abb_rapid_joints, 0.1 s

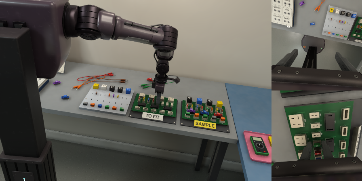R joints 50 72 -84 71 -56 -1 5, 396 -533 29, 0 0 -100, -99 13 0, 29. L joints 153 5 -112 119 -41 47 -147, 304 -53 415, 0 0 -100, 0 -100 0, 110. Torso joints 875. Base. Camera -820 -421 824, 85 1 -52, 5 -100 6
T_ROB_R: MoveAbsJ [50.2,72.2,-83.6,70.9,-56.2,-0.8,5.1], vmax, fine, tool0;
T_ROB_R: g_MoveTo 29.0;
T_ROB_L: MoveAbsJ [153.3,4.6,-111.9,118.6,-40.8,47.1,-146.8], vmax, fine, tool0;
T_ROB_L: g_MoveTo 110.0;
Set_torso [875.2];
Set_base [0.0,0.0,0.0];

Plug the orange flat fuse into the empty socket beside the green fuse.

T_ROB_R: MoveAbsJ [50.2,72.4,-83.5,71.2,-56.3,-0.9,5.2], vmax, fine, tool0;
Set_base [0.0,0.2,0.0];
